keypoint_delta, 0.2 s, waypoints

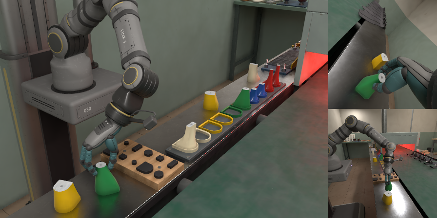R -142 454 629, 0 100 0, -91 0 -42, 25, tips 13 19 105, 20 57 105, 6 57 106. Base. Camera 1277, 0 44 90, 100 0 0

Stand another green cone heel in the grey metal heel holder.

R500500500485501493516501507t500510497i500496499m500494498 B500500500
